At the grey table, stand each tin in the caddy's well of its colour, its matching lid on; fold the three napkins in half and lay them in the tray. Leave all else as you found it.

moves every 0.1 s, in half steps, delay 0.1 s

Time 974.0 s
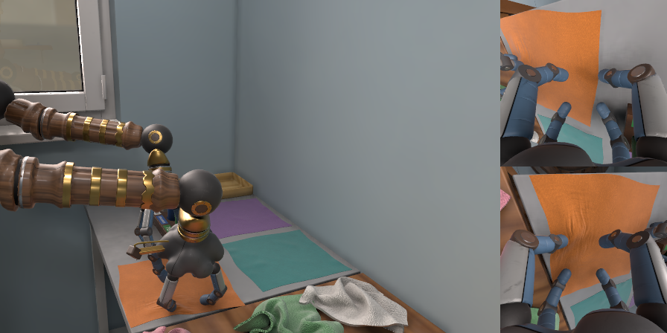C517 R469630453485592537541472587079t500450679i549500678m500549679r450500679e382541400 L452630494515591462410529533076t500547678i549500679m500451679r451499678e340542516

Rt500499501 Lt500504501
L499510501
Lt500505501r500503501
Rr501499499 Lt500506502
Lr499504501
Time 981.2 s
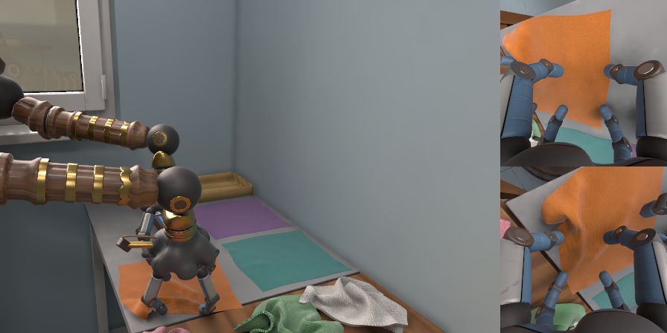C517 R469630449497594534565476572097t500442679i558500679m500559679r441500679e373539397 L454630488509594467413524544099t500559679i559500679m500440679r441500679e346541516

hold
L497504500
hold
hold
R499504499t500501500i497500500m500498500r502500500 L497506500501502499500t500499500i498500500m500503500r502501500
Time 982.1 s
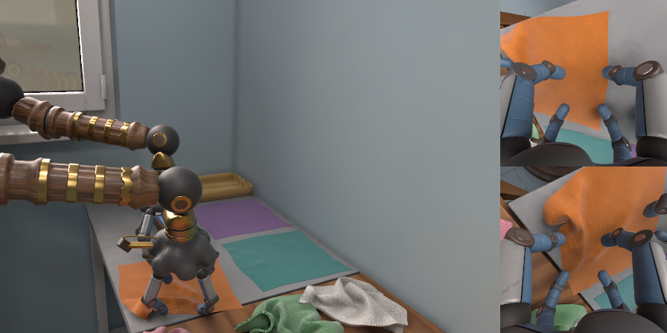C517 R469631449497594533566477572086t500446678i550500677m500552677r448500677e374539397 L453631488509595469413522544086t500554678i552500677m500448677r449500677e346540516

R497500497t500506500i494500500m500494500r505500500 L496500504t500495500i494500500m500506500r506500500
R496500496499500499500t500506500i494500500m500494500r506500500 L494500503501502499500t500494499i493500499m500507499r507500499
R497500494t500498503i506500504m500505504r495500504 Lt500496500i496500500m500503500r503500500
R499500496497500500500t500497502i503500502m500502502r498500502 L497500503503500500500t500494499i494500499m500506499r506500499
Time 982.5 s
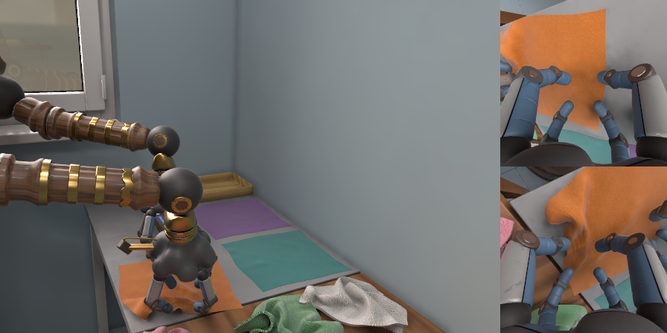C517 R469631448497595532565478572062t500458677i538500676m500539676r460500676e374539396 L453631489509595470413522545062t500543676i539500676m500461676r462500676e346541515

Rt500498501i504500502m500504502r497500502 L498500504t500502502i505500503m500495503r494500503
R497502497t500499501i499500500m500499500r501500500 L497500503t500504502i504500502m500496502r496500502
R497502494499500499500t500503499i493500498m500493498r507500498 L496500504503500500500t500500501i498500501m500502501r502500501
Rt500507498i487500496m500487496r512500496 L496502504t500499502i500500502m500500502r499500502
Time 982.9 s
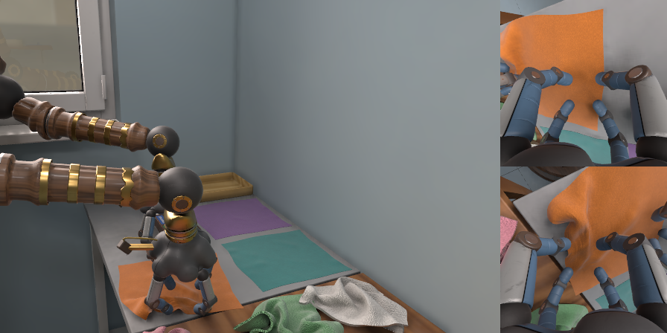C517 R469631447497595530565479573065t500458678i542500678m500542678r457500678e374539397 L453632490509595471413521545063t500542677i541500677m500459677r460500677e346541515

R497502497497500500500t500508498i487500496m500487496r513500496 L497502503t500501501i499500500m500501500r501500500
R497502497497500500500i491500497m500490497r509500497 L497502503503500500500t500497499i494500498m500506498r506500498
R499500499t500502500i497500500m500497500r503500500 L498504504t500492497i486500495m500514495r514500495
R499500496499500499500t500497504i506500505m500506505r494500505 L498502504
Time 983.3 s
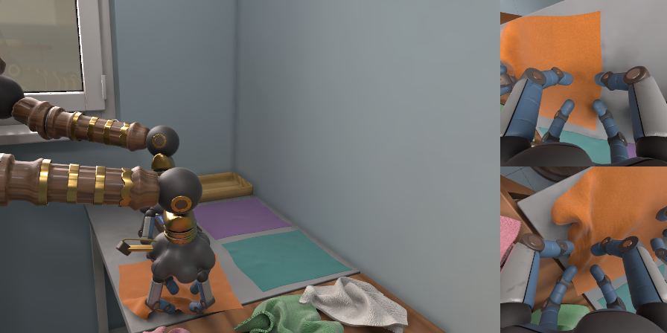C517 R469632446497596529565480573043t500466676i529500674m500528674r470500674e374539397 L453632491508596473413520545054t500538677i536500677m500464677r465500677e346540515

R499500496496500498500t500498503i505500505m500505505r495500505 L497500506501500499500t500497500i495500499m500505499r505500499
R497500497t500500502i503500503r498500503 L496500504503500500500t500497500i497500499m500504499r503500499
R499502496t500502502i497500501m500497501r503500501 L497500503t500506504i508500505m500493505r492500505
R497504494499500499500t500502501r503500500 L497500503t500502503i504500504m500496504r496500504
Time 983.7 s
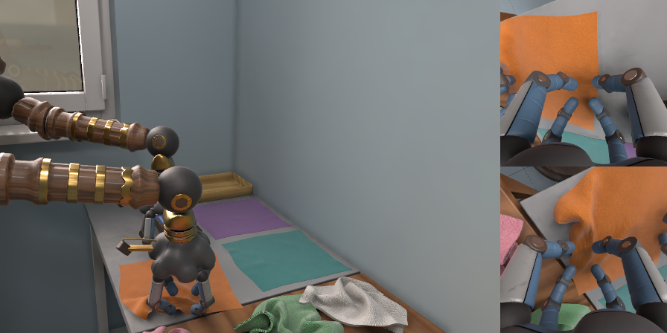C517 R469632446498596527565481573047t500466678i534500679m500533679r466501678e374539396 L453633492508596474413519546039t500532676i527500674m500473674r473500674e346540515

R499504496497500500500t500503501i495500500m500495500r504499500 L497502503503500500500t500498503i503500504m500497504r497500504
R499504496i499500500m500499500r501499500 L496504504t500499502i498500501m500502501r502500501
R499504496499500499500t500502499i494500497m500493497r506499498 Lt500498501i496500500m500504500r503501500
R500504497t500506497i488500494m500488494r511499495 L498504504503500500500t500497501i495500500m500505500r504501500
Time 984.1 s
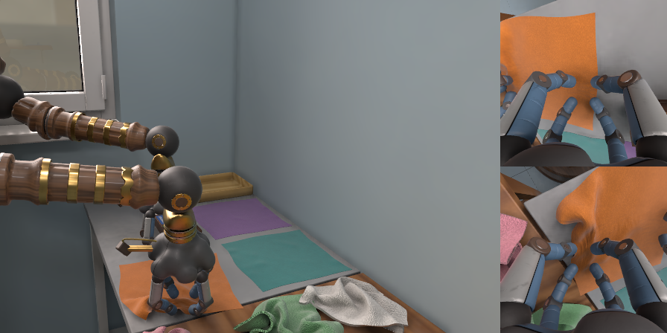C517 R469632445498597525565482573039t500471678i530500679m500529679r470501678e374539397 L452632492507597476413518546041t500530678i531500679m500469679r469499679e346540515

R500504497499498499500t500508497i485500493m500485493r514499494 L500504506t500497501i495500500m500504500r504500500
L498504504t500497501
R499498499i495500498 Lt500498499i495500498m500506498r505500498
Rt500502499i497500499m500497499r503500499 Lt500494497i490500495m500511495r510501495
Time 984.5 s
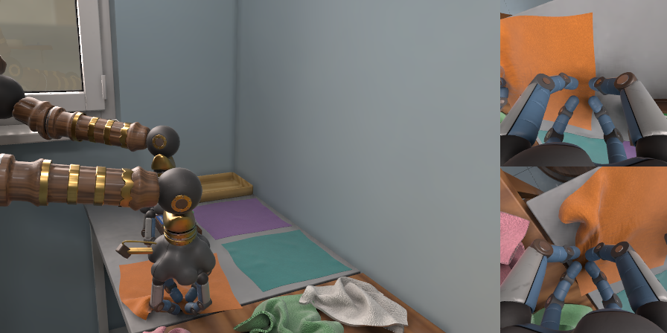C517 R469633444498597524565483574016t500479675i515500672m500515672r484500673e374539396 L452633493506597477413517546031t500525678i525500679m500474679r474499678e346540515

Rt500493504i512500507m500512507r489500506 Lt500492496i486500493m500515493r514501493
Rt500496503i507500505m500507505r494500505 Lt500493497r511500495
Rt500496503i508500505m500508505r493500505 L497494500m500506497r506500498
Rt500497502r497500502 L497490500t500507504i512500506m500487506r488500506
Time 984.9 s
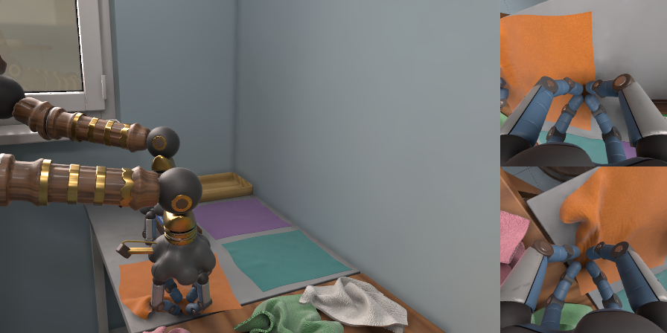C517 R469633444498597525565482574025t500477677i522500677m500521677r478500677e374539396 L452633493507597477413517546010t500517674i513500672m500488673r487500672e346541515

R496502501t500501500i496500498m500496498r504500498 L499490499504500502500
Rt500505498i489500495m500489495r510500495 L499494496511500503500t500507504
R497502500t500507497i487500494m500487494r512500494 L499498493513500505500i505500502m500495502
L502498493513500505500
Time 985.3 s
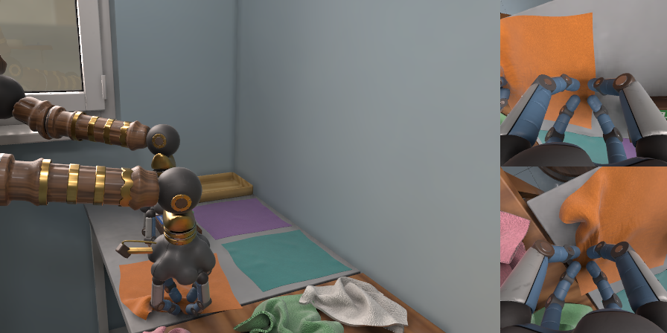C517 R469633444498597524565483574016t500480676i516500675m500516675r483500675e374539396 L452632493505598482413513547030t500525679i524500678m500476678r475500678e348540515

Rt500502499i498500499m500497499r502500499 L503498489514500503500
Rt500501500i497500499m500497499r502500499 L502500484514500503500
Rt500497505i506500506m500506506r494500506 L502502484514500503500t500501500i501500500m500499500r499500501
Rt500502505m500505506r499500506 L503500483514500503500
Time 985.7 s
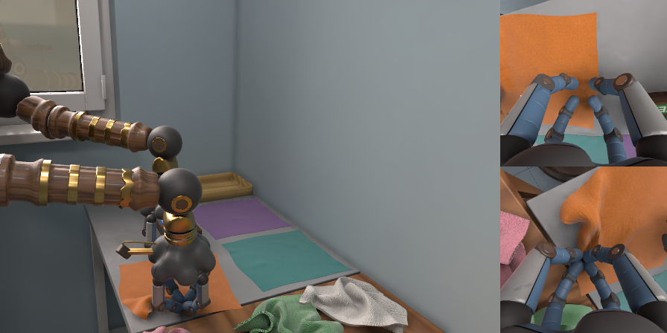C517 R469633444498597525565482574008t500484675i512499673m500512674r487499673e374539396 L453632490502600492412505548031t500526679i526500679m500475679r475500678e352539514

R497496500t500499503i503501504m500503504r496501504 L502500484511500503500m500499500
R499496501t500503501i498500501m500498501r502501501 L500500489507500502500
R499494501t500502499i496500498m500495498r503500498 L502500496
R497490503t500506497i491500495m500490495r509500495 L499504499
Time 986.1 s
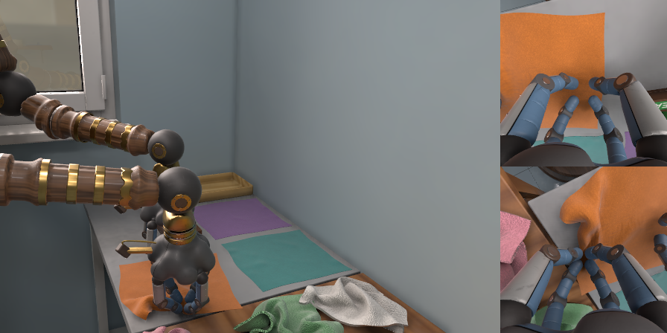C517 R469633444498597524565482574011t500485679i516500679m500515679r484500678e374539396 L454632488500600500412500548033t500527679i526500679m500474679r474500679e356538513

R496490501t500509495i486500492m500486492r514500492 L497506500
R497488500t500499501i501500502m500502501r499500502 L497506500
R499486499t500499501i501500501m500500501r499500501 L497504500
R499488499t500504498i495500497m500494497r505500497 L497506500
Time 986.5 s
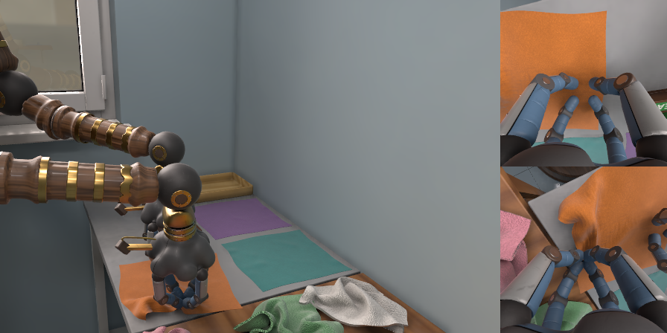C517 R469630444498597525565482574006t500487678i513500677m500512677r487500677e373539396 L454633488500600500412500548033t500527679i526500679m500474679r474500679e356537513

R499492501t500499501i502500501m500502501r498500501 Lr499499500
Rt500502499i497500499m500497498r503500499 L497506500500500500500
Rt500501499i498500499m500498499r502500499
Rt500504498i495500497m500495497r505500497 Lr499499500
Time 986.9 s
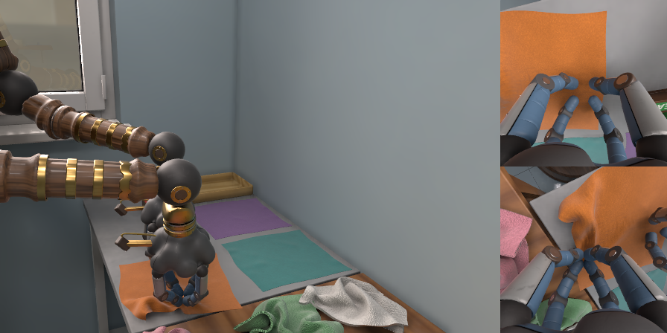C517 R469629444498597525565482574005t500487678i513500677m500512678r487500677e373539396 L454633488500600500412500548033t500527679i526500679m500474679r474500679e356537513

Rt500502499i497500499m500497499r503500499
Ri498500499m500498499r502500499
hold
R500498500t500499501i502500501m500502501r498500501 Lm500499500
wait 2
Ri500500501r500500501 L496504501
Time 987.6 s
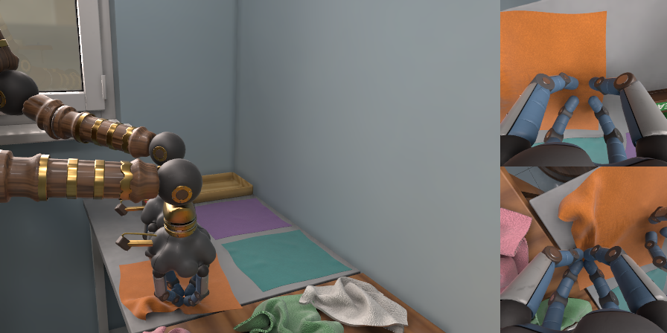C517 R469629444498597525565482574007t500486679i514500678m500513678r486500678e374539396 L454634488500600500412500548033t500527679i526500679m500473679r473500679e357537513

L490504518
L483504532
L485504525
Lt500502500m497501500r499501501
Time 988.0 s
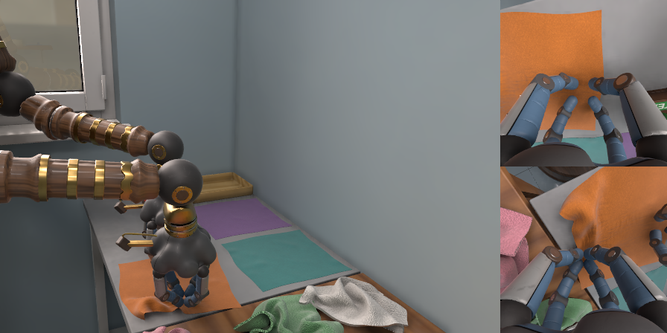C517 R469629444498597525565482574007t500486679i514500679m500513678r486500679e373539396 L453634491500600500412501548034t500525679i526500679m502472679r473499678e353538513

L494504505m497502500
hold
Lm496502500r499502501
Lt500501501r498502501
Lm496502500
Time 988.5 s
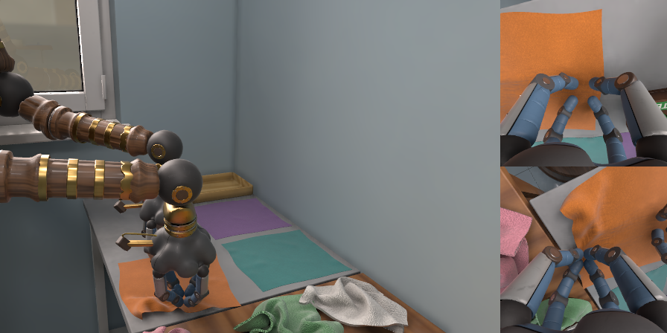C517 R469629444498597525565482574007t500486679i514500679m500513678r486500679e373539396 L453634492501600500412501548034t500527678i526500679m501473679r474499678e353539513

Lm496501500r498503501
hold
R497496500 Lt500502501i501500500r497502501
R497494500 L494502503t500503501m497500500
R497492503 L494498503t500504501i502500500m498498500r495503501
R497488503 L497492503t500504501r495502501
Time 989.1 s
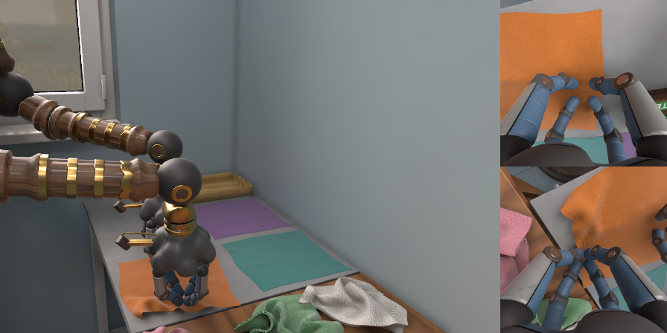C517 R469629444498597525565482574007t500486679i514500679m500513678r486500679e373539396 L452633492500600500412500548033t500527679i527500679m498474679r473500679e353539513

R497486503 L499488501t500505500i503500500m502496500r494501501
R496486501 L497488500t500501500r498499500
R497484503 L496490498t500503499i505500500m502495500r498498499
R499484501 L497490500497500500500
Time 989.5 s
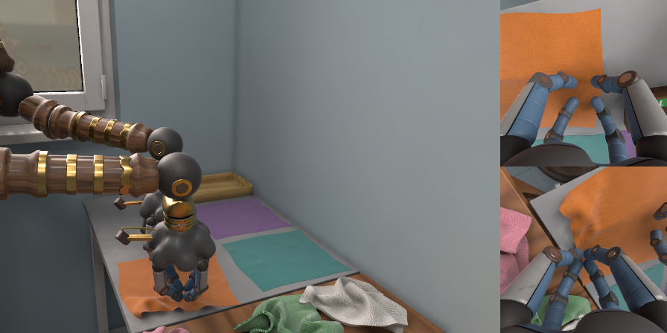C517 R469626445498597524565482574007t500486679i514500679m500513678r486500679e373539395 L452631492500600500412500548042t500531679i530500679m499470679r468501680e352539514

R499484501 L499490501496500498500t500504499i505500500m501495500r496499499
R497484503 L499490501496498498500t500503500i504500500m500496500r496500500
R497484503 L497490500496498498500t500505500i505500500m500494500r494500500
R497484503 L499492499496498498500i505500500m500495500
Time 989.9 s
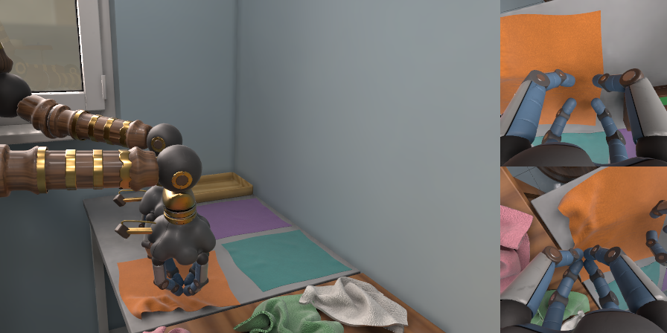C517 R469622445498597525565482574007t500486679i514500679m500513678r486500679e372538395 L452629492501600497412502547051t500536678i535500679m500465679r465500679e351539514

R496484501 L499492499496498498500t500505500i506500500m500494500r495500500
R496486501 L500492500496498498500t500505500i505500500m500495500r495500500
R497484503 L500492500496498498500t500505500i505500500m500495500r495500500
R497484503 L499494499496500498500t500505500i505500500m500495500r495500500
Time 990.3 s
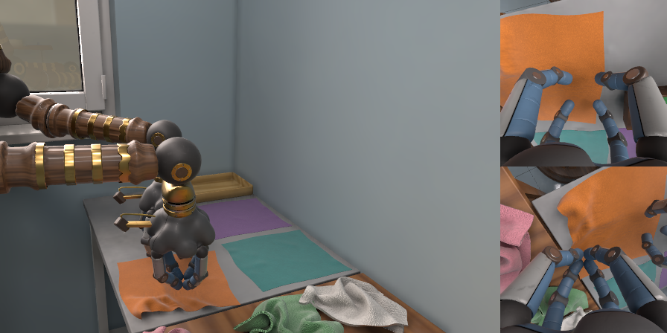C517 R469619445498597525565482574007t500486679i514500679m500513678r486500679e372538395 L453628492502600494411505546064t500542678i542500679m500458679r459500679e350539514

R497486503 L499496499496500498500t500505500i505500500m500495500r495500500
R497486503 L499496499496498498500t500504500i505500500m500495500r495500500
R496488501 L499496499t500504500i505500500m500496500r495500500
R497492500 L499496499499500499500i503500500m500497500
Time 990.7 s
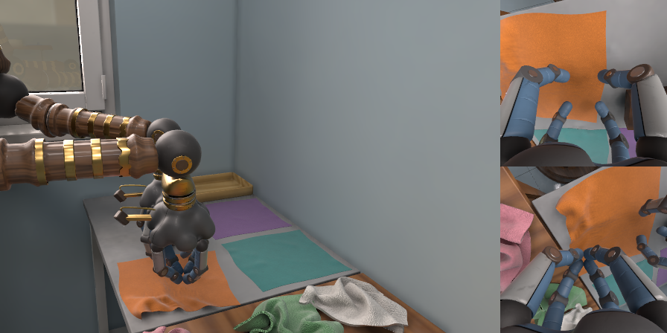C517 R469616446498597525565482574007t500486679i514500679m500513678r486500679e372538395 L453627491503600491411507545075t500548678i547500679m500453679r453500679e349540514

R497494500 L499498499499500499500
hold
hold
hold
